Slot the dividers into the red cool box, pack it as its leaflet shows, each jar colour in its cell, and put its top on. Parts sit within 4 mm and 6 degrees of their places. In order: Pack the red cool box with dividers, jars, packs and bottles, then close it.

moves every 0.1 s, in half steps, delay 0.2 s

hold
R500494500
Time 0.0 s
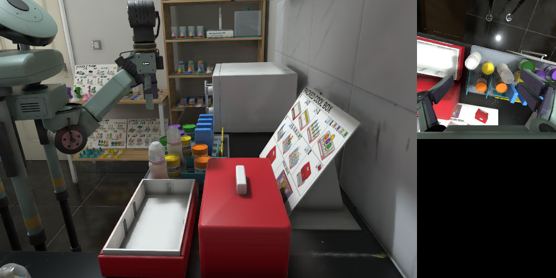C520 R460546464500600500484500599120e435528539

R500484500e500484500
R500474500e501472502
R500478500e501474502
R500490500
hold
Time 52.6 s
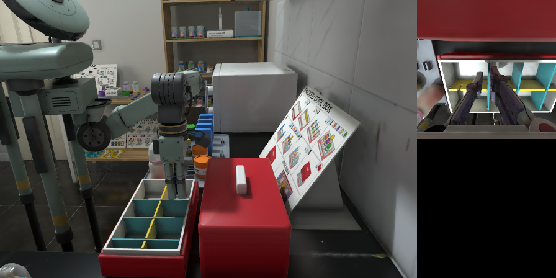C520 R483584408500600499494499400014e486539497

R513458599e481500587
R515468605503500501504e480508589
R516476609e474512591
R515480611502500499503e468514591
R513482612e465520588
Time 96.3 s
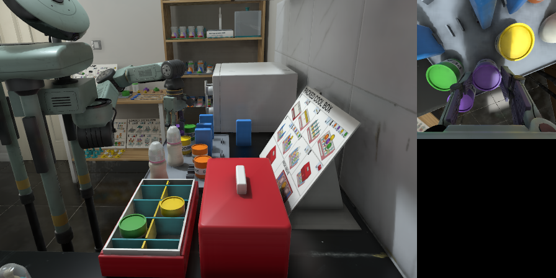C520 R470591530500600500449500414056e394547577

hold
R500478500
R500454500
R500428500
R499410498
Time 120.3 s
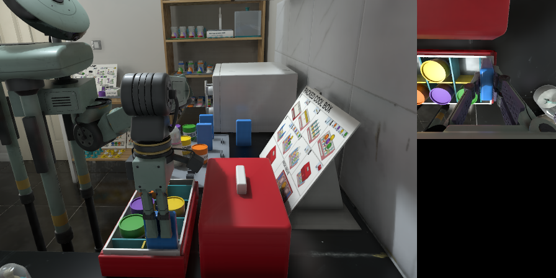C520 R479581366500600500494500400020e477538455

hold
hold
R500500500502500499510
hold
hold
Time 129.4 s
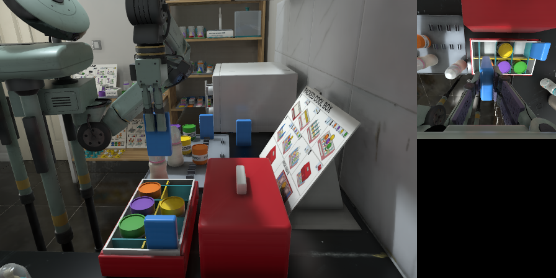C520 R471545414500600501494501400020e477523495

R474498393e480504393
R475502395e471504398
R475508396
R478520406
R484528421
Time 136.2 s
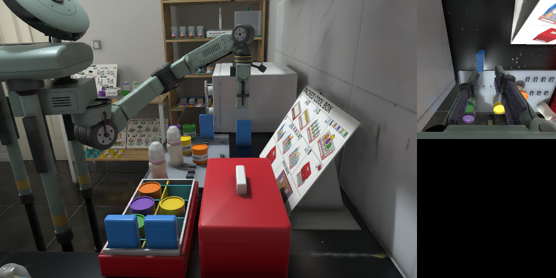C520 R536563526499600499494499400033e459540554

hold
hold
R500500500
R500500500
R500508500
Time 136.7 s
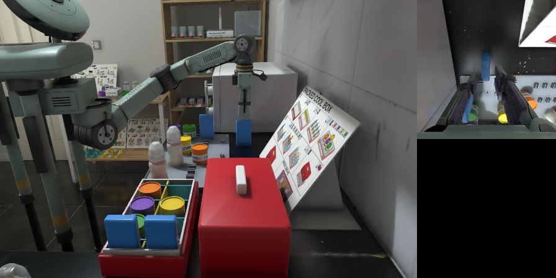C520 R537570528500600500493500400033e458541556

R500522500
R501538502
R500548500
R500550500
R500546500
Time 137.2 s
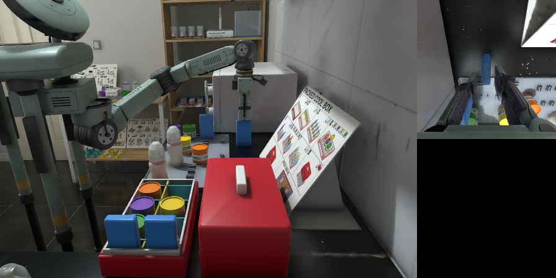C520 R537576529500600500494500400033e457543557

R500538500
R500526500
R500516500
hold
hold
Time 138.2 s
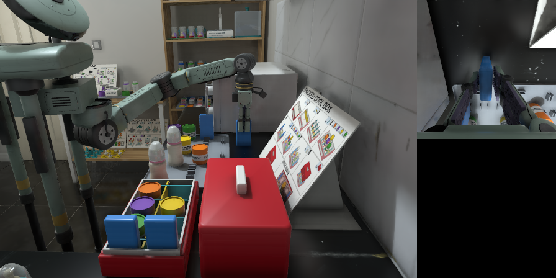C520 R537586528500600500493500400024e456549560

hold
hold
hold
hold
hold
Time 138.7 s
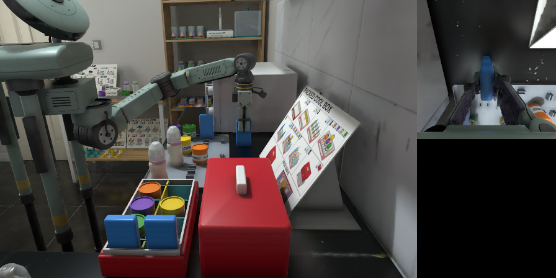C520 R537586528500600500493500400020e456549560

R500478500
R499456498
R494440489
R488436477
R476438455
R464446432
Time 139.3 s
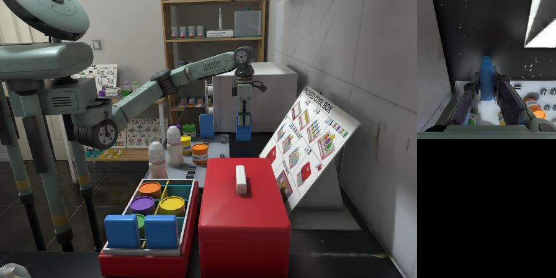C520 R537579528500600500494500400020e457545558

R454458416
R450466409
R448474404
R447478402
R448482404
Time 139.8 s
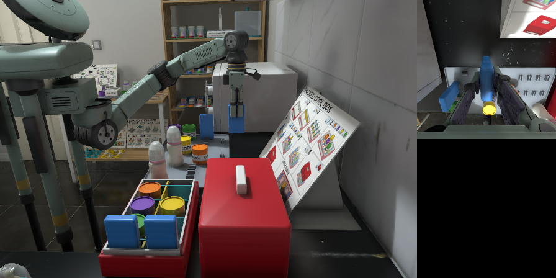C520 R527566509500600501493501400020e456537555

R447484402
R448484404
R445484402
R445484402e529492462
R448484404e541502459
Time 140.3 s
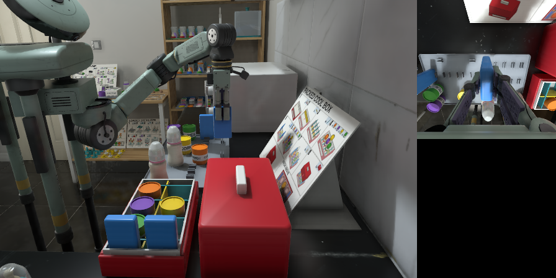C520 R513561483500600501493501400020e458530548

R449486401e538494449
R448486404e542498443
R445488400e540496438
R447492402e540498431
R448500404e539504428
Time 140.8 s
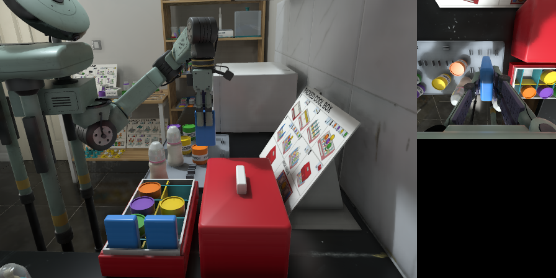C520 R498557457500600501493501400020e467527535

R452508409e532502432
R459522423e534516440
R468534443e533526455
R483540468e521524480
R492536484
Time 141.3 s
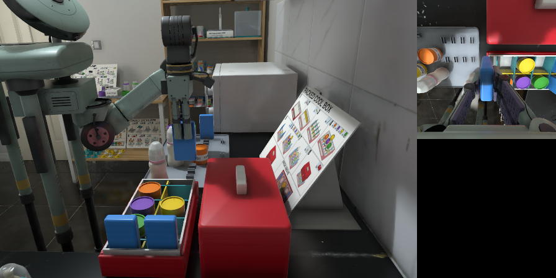C520 R485558432500600501494501400020e477528516

R499520496
hold
hold
hold
R500514500
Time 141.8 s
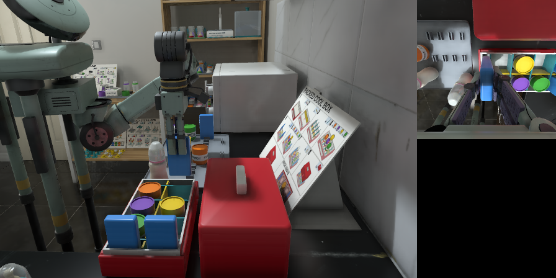C520 R482565427500600500493500400020e480532513

R500530500
R500540500
R500544500
R500546500
R500542500
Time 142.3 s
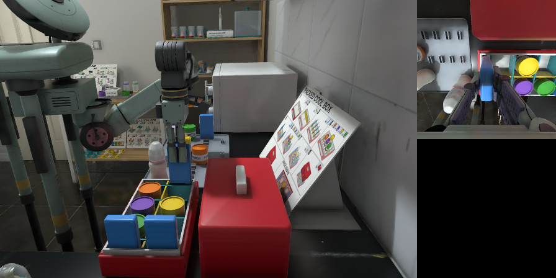C520 R482572427500600500493500400020e481534514

R500534500
R500524500
R498516501
R498512501
R500508500
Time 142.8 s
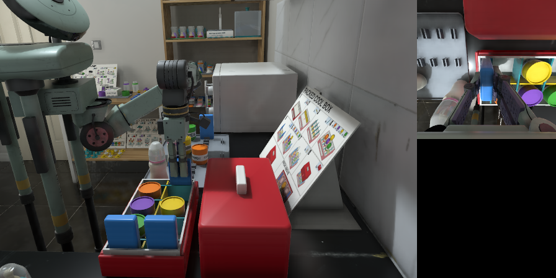C520 R482582427500600500493500400020e482538516

hold
hold
R500502500500500500510
hold
hold
hold
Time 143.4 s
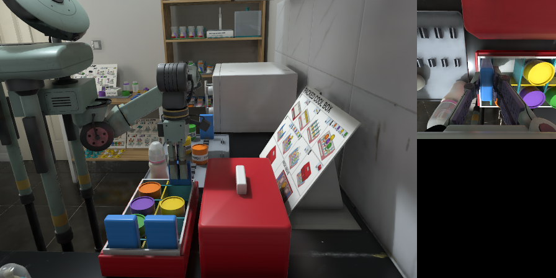C520 R482583427500600500493500400020e482539516

hold
hold
R500488500
R500468500e499494496
R501446502
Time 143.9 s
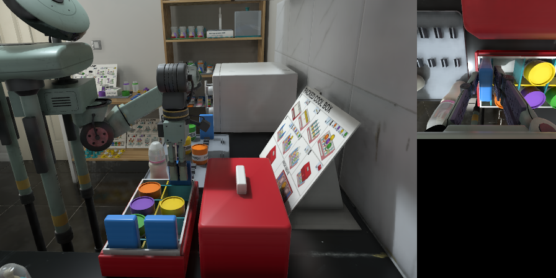C520 R482583427500600500493500400030e483539516

R501428504
R503426522
R506436549
R511448576
R515464592
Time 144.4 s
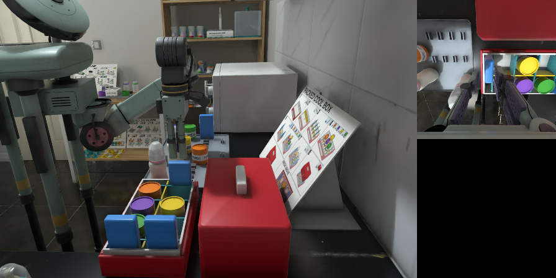C520 R483567431500600500493500400030e480533516

R515476605e475522581
R515486607e474530579
R517490611e454516583
R516494609503498501500e439504582
R517494611502498499503e428496580
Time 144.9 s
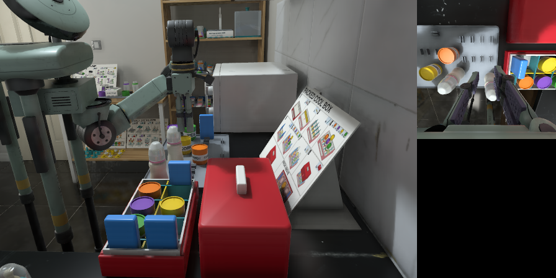C520 R487559457500600499493499400030e473536535

R516496609e424496575
R515496611e417490566
R516496609501500502500e426498555
R516496609e430502547
R516496609e425494540
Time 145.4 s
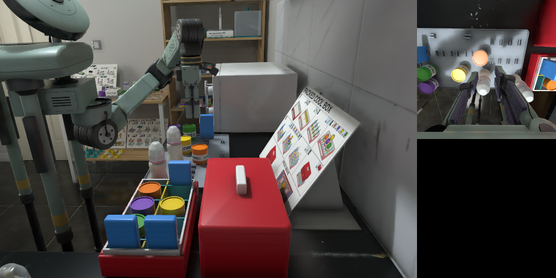C520 R491557487500600499494499400033e453536556

R516496609e429496535
R516494609e433492525
R517498606e443496519
R517500611502498499500e442490516
R515508607e455500516
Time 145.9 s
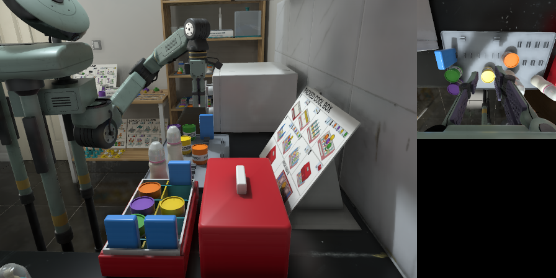C520 R495556516499600499494499400033e434536567

R515516607e467512515
R515530594e466506512
R513544576e470508510
R507546546
R503544522
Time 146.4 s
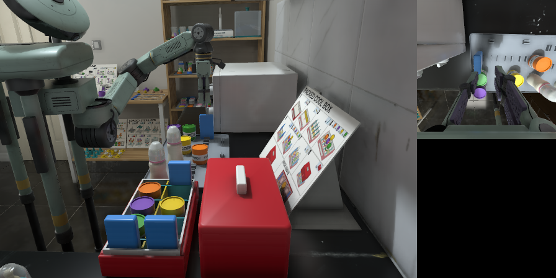C520 R499561544499600499495499400033e422537571

R502532506
hold
hold
hold
R501516497
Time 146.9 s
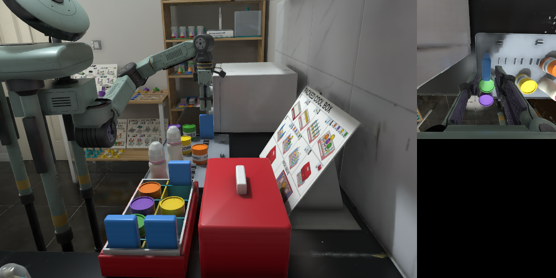C520 R500569548500600500495500400033e419541573

R501532497500502500500
R500544500
R500548500
R500548500
R500542500
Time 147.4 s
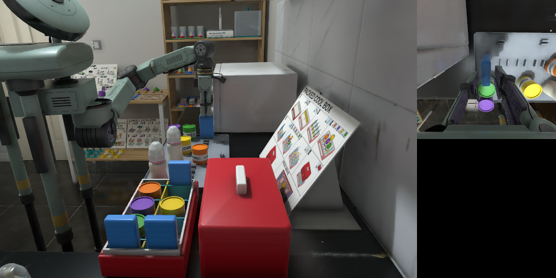C520 R500576548500600500494500400033e419543574

R498534501
R500522500
R500510500
R500504500
hold
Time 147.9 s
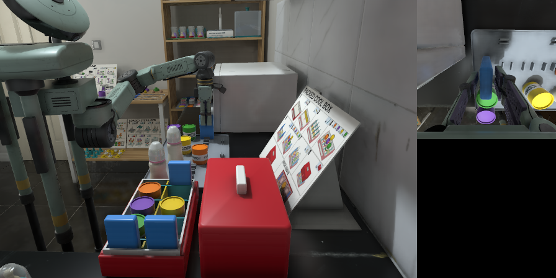C520 R500585548500600500494500400033e418548576

R500500500500500500477
hold
hold
hold
hold
hold
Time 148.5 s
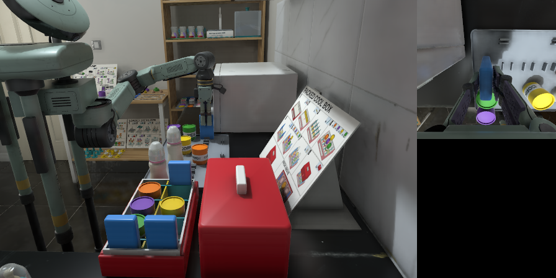C520 R500585548500600500494500400021e418549577

hold
hold
hold
hold
R500480500
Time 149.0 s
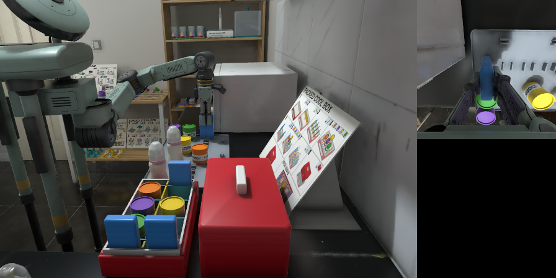C520 R500585548500600500494500400020e418549577

R500456500
R499432498
R500414494
R496410482
R489414468
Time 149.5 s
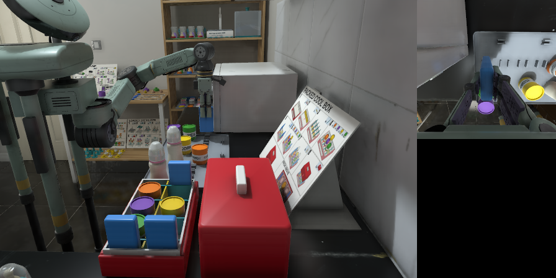C520 R500574548500600500494500400020e418544575

R484424446
R479434427e517470482
R473448414e527484487
R471464409e523484486
R471474402e521478480
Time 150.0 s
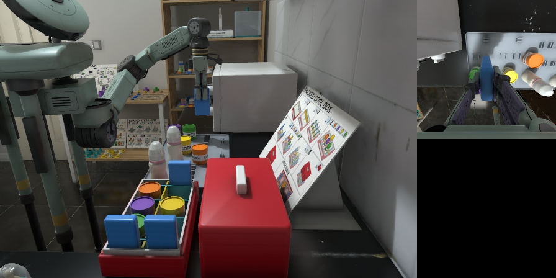C520 R496553534500600500494500400020e422533569

R469482398e524480479
R469488397e533486480
R469490397e534482476
R468490395
R469490397
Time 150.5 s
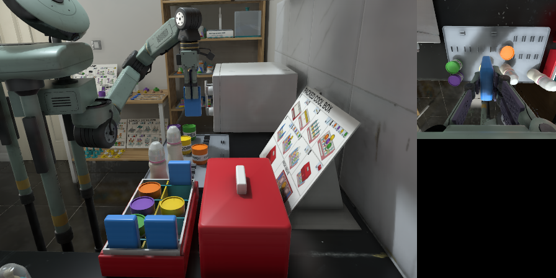C520 R487548507500600500494500400020e429528564

R469490397e540474463
R469490397e565492461
R468492395e579502454
R469492397e582502444
R468490395e587502432
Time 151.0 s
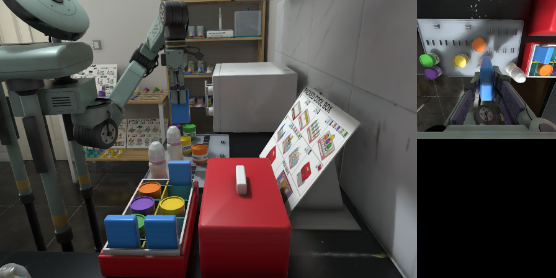C520 R479545479500600501494501400020e439521554

R469490398e582504425
R469494397e579504416
R469498397e570504408
R469506398e561504407
R471514404e548504412
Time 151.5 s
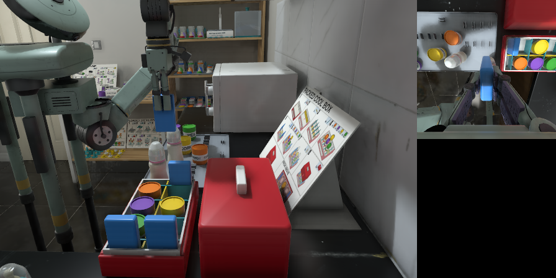C520 R471543454500600500494500400020e461521534

R477526421e534506431
R481536439e532518445
R490540463e535532465
R497536484e526530485
R501520497
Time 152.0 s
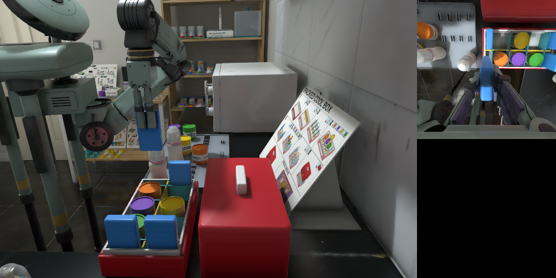C520 R464548431500600500494500400020e474523513

hold
R500500500
hold
R500502500
R500518500
R500536500
